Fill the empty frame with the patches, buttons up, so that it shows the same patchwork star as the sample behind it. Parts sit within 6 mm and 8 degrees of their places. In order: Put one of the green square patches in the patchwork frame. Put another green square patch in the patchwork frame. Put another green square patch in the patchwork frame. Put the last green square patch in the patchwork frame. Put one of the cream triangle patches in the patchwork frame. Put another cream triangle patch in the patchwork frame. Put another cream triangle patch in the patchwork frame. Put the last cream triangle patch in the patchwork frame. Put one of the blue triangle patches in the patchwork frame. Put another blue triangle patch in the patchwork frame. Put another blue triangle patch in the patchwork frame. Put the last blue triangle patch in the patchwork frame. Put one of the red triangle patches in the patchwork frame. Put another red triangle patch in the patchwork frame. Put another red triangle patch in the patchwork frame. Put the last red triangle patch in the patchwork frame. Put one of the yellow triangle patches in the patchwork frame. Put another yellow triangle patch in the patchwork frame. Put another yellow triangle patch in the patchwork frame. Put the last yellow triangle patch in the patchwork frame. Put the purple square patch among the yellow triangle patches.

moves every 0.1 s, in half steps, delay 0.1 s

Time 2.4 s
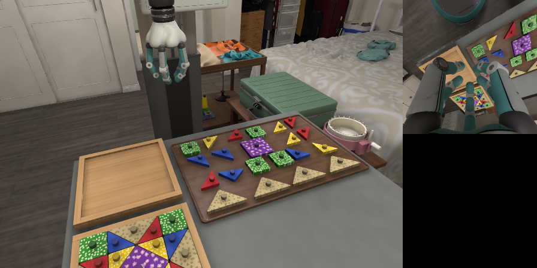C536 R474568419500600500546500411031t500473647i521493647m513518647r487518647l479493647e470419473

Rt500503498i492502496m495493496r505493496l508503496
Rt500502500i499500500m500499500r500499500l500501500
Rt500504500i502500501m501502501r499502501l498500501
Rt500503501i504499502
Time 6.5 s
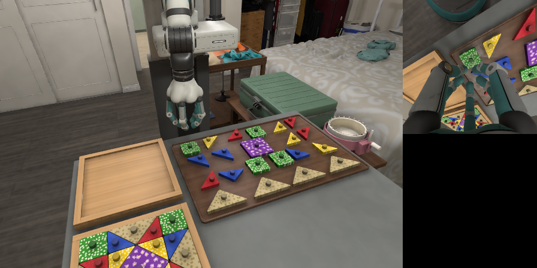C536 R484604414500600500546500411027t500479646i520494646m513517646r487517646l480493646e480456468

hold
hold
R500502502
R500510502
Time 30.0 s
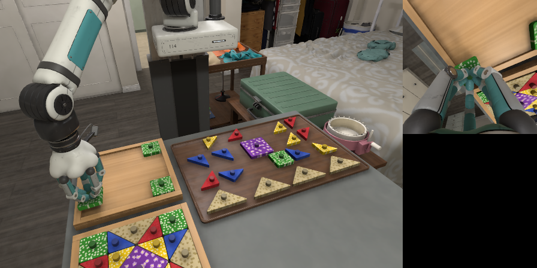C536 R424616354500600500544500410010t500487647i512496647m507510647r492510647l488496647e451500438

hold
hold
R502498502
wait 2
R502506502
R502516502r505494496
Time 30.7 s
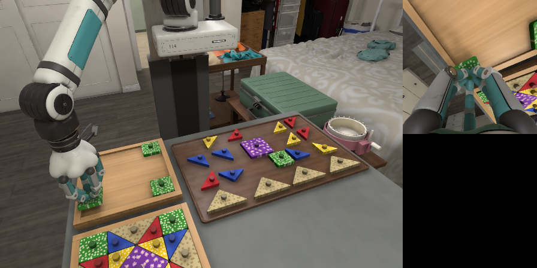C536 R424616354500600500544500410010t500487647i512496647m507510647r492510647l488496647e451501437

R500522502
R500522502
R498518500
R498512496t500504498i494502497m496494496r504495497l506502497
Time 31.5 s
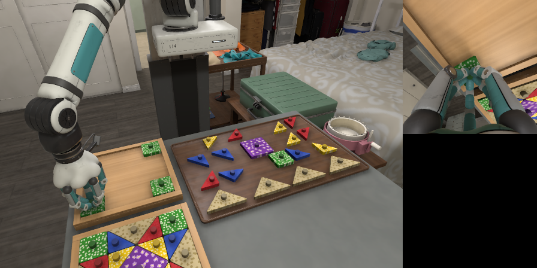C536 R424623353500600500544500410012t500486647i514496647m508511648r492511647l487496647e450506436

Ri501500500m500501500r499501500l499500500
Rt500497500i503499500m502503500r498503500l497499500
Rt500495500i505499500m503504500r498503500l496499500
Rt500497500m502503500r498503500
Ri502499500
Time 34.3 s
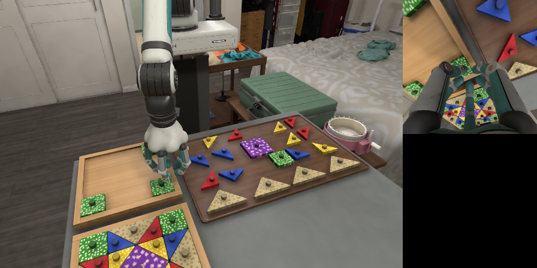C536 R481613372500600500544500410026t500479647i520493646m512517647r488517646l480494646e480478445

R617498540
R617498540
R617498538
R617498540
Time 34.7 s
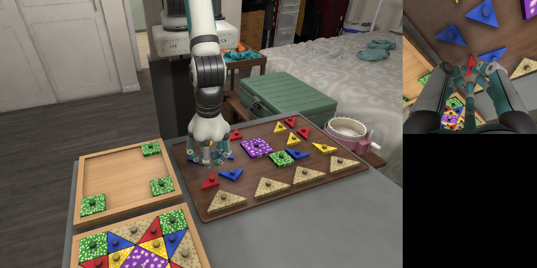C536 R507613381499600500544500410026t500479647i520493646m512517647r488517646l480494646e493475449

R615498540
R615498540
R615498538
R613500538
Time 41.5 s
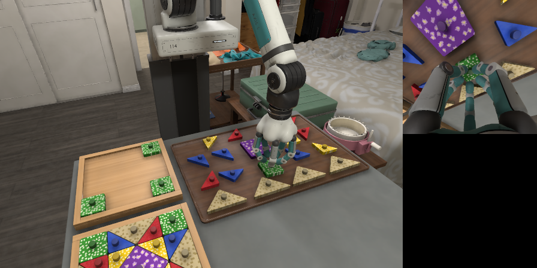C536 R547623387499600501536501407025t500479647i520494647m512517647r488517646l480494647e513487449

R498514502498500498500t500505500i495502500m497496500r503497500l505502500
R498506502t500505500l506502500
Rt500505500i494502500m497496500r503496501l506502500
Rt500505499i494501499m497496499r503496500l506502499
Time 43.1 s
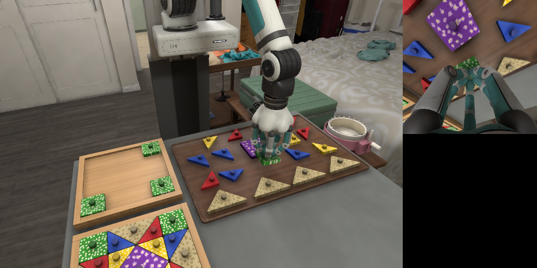C536 R539612388500600499537499407010t500487646i512496647m508511647r492511646l488496647e507477453

R382492508
R370496509
R366498509500498502500
R366500511
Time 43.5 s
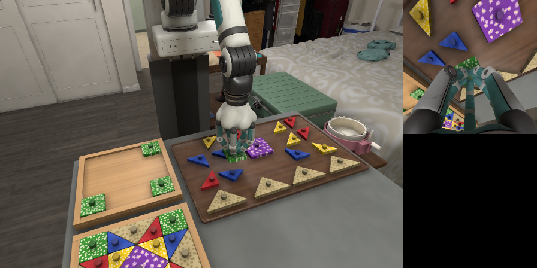C536 R512612389500600500538499407010t500487646i512496647m508511647r492511646l488496647e494471453

R366498511
R364498511500498500500
R364498509
R366498509
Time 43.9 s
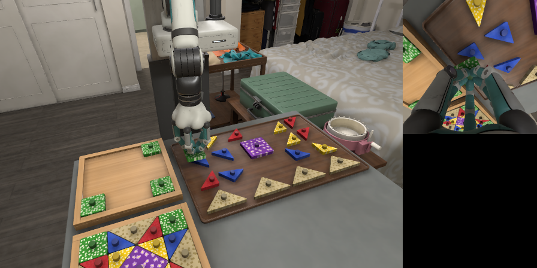C536 R482612391501600499539499408010t500487646i512496647m508511647r492511646l488496647e479468454

R368498509
R366498509500498502500
R366498509
R366498511
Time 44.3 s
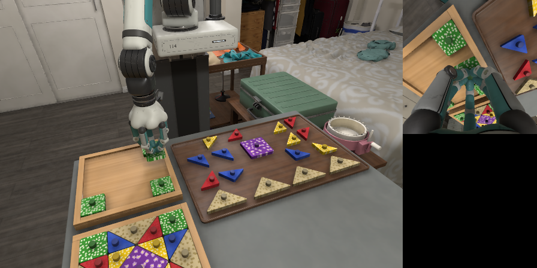C536 R453612393501600500540499408010t500487646i512496647m508511647r492511646l488496647e464468454

R366500511
R368502509500498502500
R374506510
R390510510m496493496r505495497l508502496
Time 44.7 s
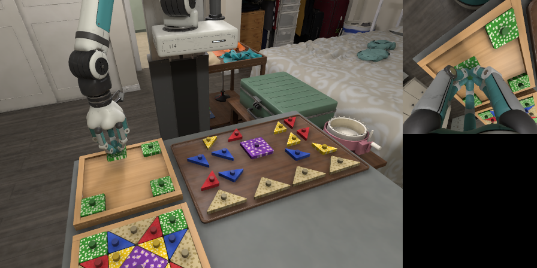C536 R427612395501600500541499409010t500487646i512496647m508511647r492511646l488496647e453470455

R412512509
R446510504500498502500
R474508503
hold
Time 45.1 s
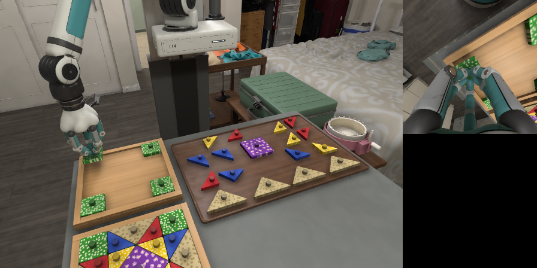C536 R410615396500600500542500409010t500487646i512496647m508511647r493511647l488496647e442476455

R500498502
hold
hold
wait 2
R504498502
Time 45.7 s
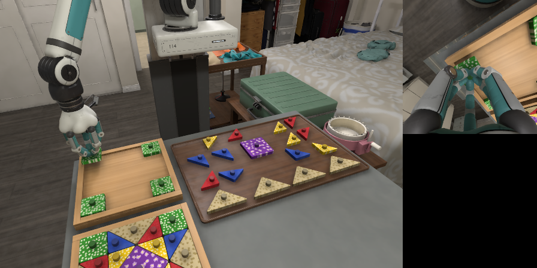C536 R410615396500600500542500409010t500487646i512496647m508511647r493511647l488496647e442476455

hold
hold
hold
R502506502
R502516502
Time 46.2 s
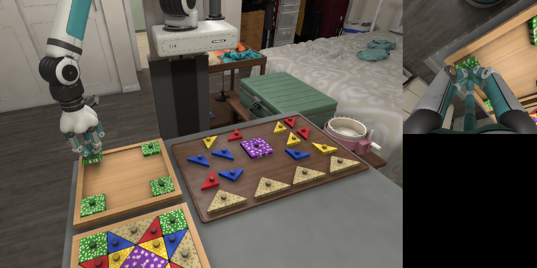C536 R410616396500600500542500409010t500487646i512496647m508511647r493511647l488496647e442476455

R500522502
R500524502
R498520504
R496512504t500504498i493501496m497495496r503496497l507502496
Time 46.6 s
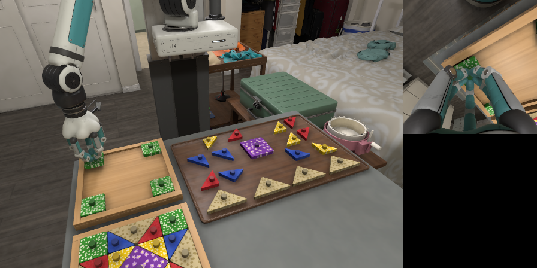C536 R410621396500600500542500409010t500487646i512496647m508511647r493511647l488496647e441479453

R496506504t500501499i498500499m499498499r501499499l502501499
R498504502t500499500i501500500m500501500r500501500l499500500
R500500502500500500500
Rt500499500i501500500m500501500r499501500l499500500
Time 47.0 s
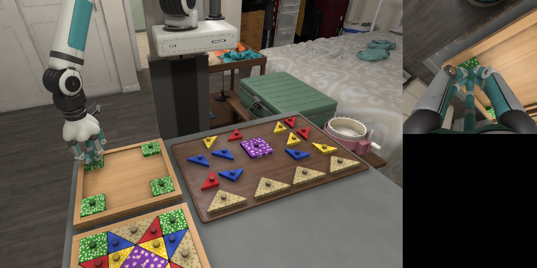C536 R409623396500600500541500409014t500486646i514495647m509512647r492512647l487496647e440480453

Rt500499500m501501500l499499500
Rt500497500i503499500m502502500r498503500l497499500
Rm502503500
Ri503499500m501502500l497499500
Rt500499500r499501500l497499500
R500488502t500499500
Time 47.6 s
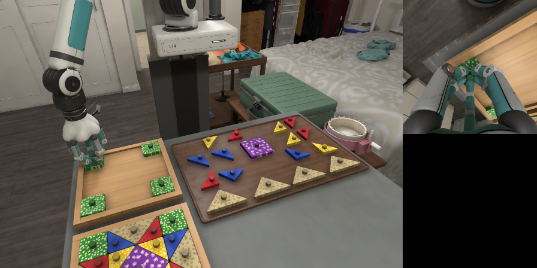C536 R409623396500600500541500409019t500483646i517495647m510514647r490515647l484495647e440480453

R502478502l499500500
R504466500500502500500
R512460498500506500500t500498500i501500499m501501500r499501500l499500499
R532464489500516500500t500497500i503499499m502502500r498502500l497499499
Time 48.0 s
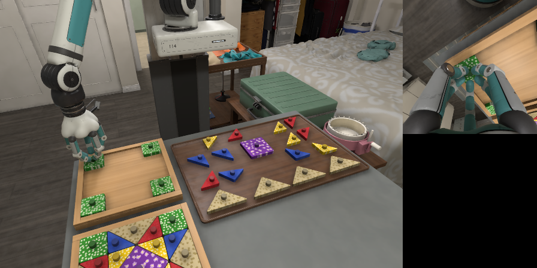C536 R410617396500600500540500409020t500482646i517494647m510515647r490515647l483494647e442476455

R557474480500524500500i503499500
R587484467500530500500l498499500
R609494460500532500500
R622498454500532498500
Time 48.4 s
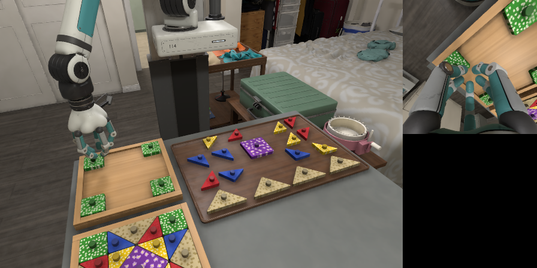C536 R425613390500600500522500402025t500479646i520494647m512516647r488517647l480494646e452474452

R624498454500534498500
R624498454500534500500
R626498452498534500500
R626498452498534498500
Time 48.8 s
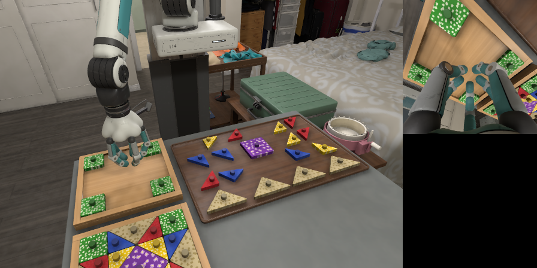C536 R452613380499600500497500400025t500479646i520493647m512516647r488517647l480493646e466476447

R624498454500532498500
R624498452500532498500
R624498452498534500500
R622498454498534500500
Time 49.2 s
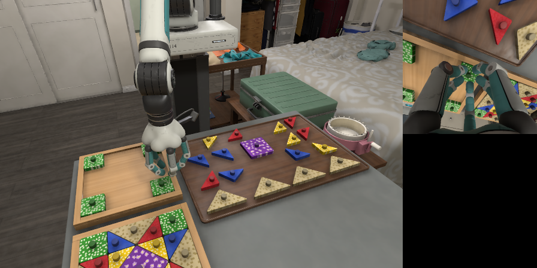C536 R480613369500600500472500404025t500479646i520493647m512517647r488517647l480493646e480481443

R618500456500534498500
R603500462500532498500
R581500469498530498500
R549498482498522498500
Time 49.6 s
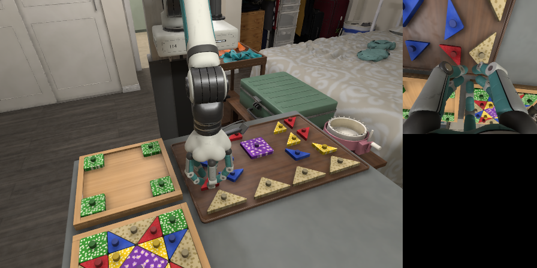C536 R505613360499600500449500414025t500479646i520493647m512516647r488517647l480493646e491489439

R522498493500514498500
R506498496
hold
hold
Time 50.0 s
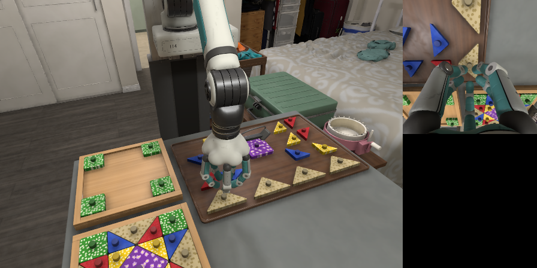C536 R510613357500600500441500419025t500479646i520493647m512516647r488517647l480493646e492491439

hold
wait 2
R496498502
hold
R496498502
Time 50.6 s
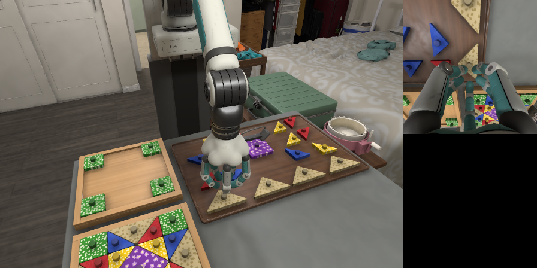C536 R509613357500600500441500419025t500479646i520493647m512516647r488517647l480493646e492491439

hold
hold
R498512502
R498528504
R498540504
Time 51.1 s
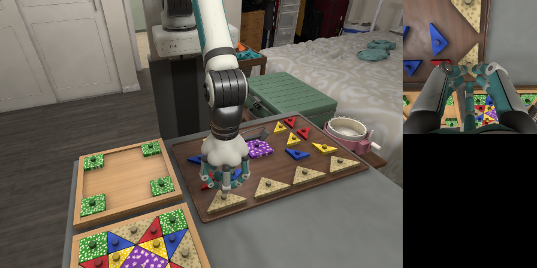C536 R509615358500600500441500419025t500479646i520493647m512516647r488517647l480493646e492493438

R498542504
R498536504
R498524502498500500500t500501500i498501500m498498500r501498500l501500500
R498514502t500505500i495502500m497496500r503496500l504501500
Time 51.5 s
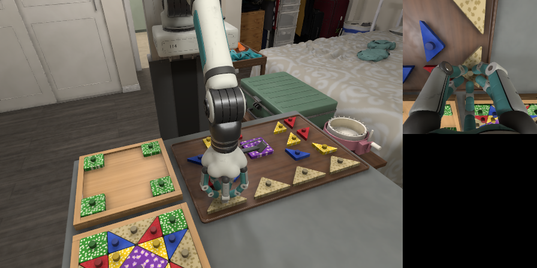C536 R509623358500600500441501419025t500479646i520493647m512516647r488517647l480493646e493497436

R500506500m497496500r503496500
R500502500t500505500i495502499m496495499r504495499l504502500
Rt500505500i494502499m496495499r504495499l504502500
R498498502t500505500i495501500m497496500r503496500l504502500
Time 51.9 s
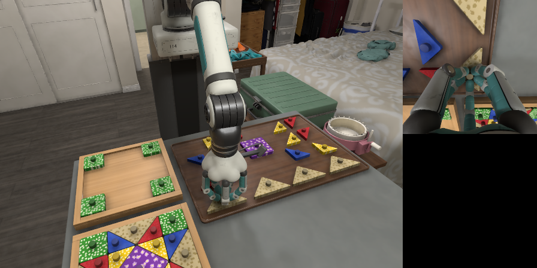C536 R509626358500600500441500419014t500485647i515495647m509512647r491512647l484495646e493499436

Rt500499500i495501500m500499500l505501500
Rt500499500i501500500r500500499l505501500
Rt500504499i496501498m497496498r502497498l502501499
R498496502t500508497i491503495m494492495r505493495l507502495
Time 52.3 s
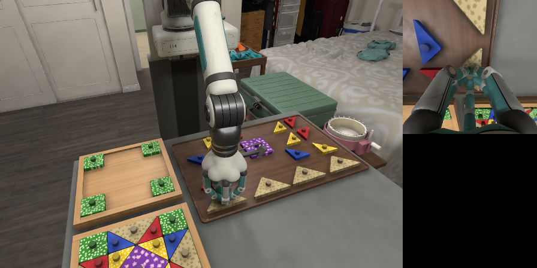C536 R509626358500600500441500419012t500485647i514496648m508511647r492511647l487496648e493499436

R498484502t500506497i492502496m495494496r504494496l505502496
R498470502m496494496
R496452500r504494497
R488444502i494502497r504495497
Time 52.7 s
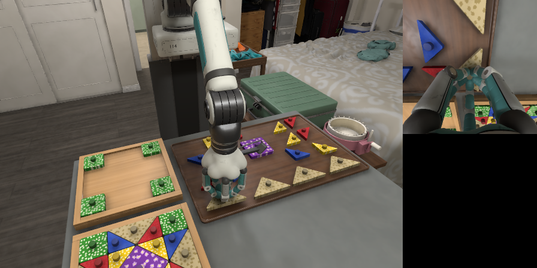C536 R509623358500600500441500419010t500487647i512496647m507510647r492510646l487496646e493496437

R464448503
R436462504
R404480505
R382492506
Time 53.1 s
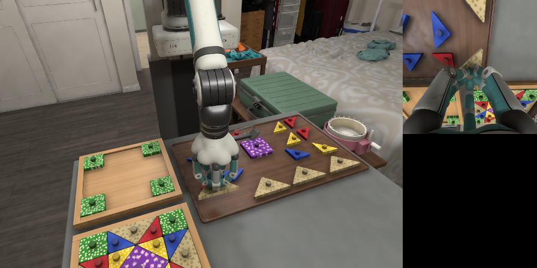C536 R502613358500600500441500419009t500487647i512496647m507510647r492510647l487496646e488489439

R368498505
R364498507
R366502507
R370504505500500502500
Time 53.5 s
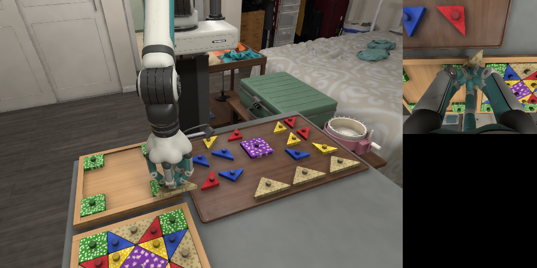C536 R470612359501600500441500419009t500487647i512496647m507510647r492510647l487496646e471486440

R386506506
R410508505
R444506504t500505498i493503496m496494496r505494496
R474504503
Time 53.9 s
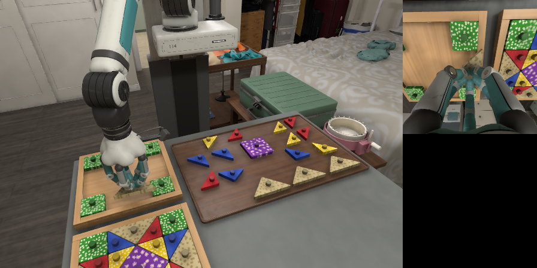C536 R447614360500600500441500419009t500487647i512496647m507510647r492510646l487496646e461489440

R492504502
R498506502i493502496
hold
R502500502
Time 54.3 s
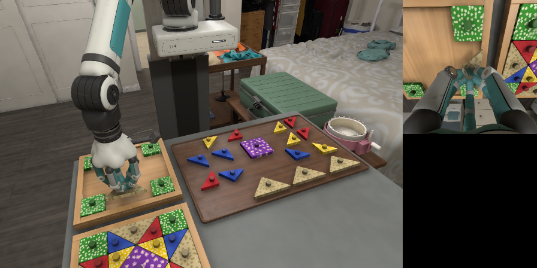C536 R445615360500600500441500419009t500487647i512496647m507510647r493510646l487496646e461490439

hold
hold
R500498502
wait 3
R502498502
hold
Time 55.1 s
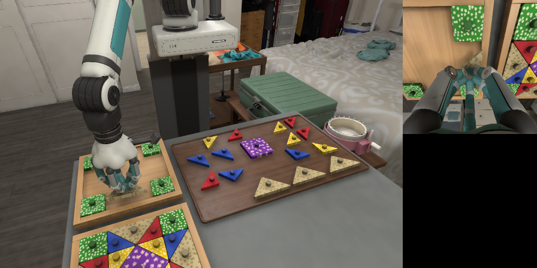C536 R445615360500600500441500419009t500487647i512496647m507510647r493510646l487496646e461490439

hold
hold
R500506502t499506497
R500516502
R500522502
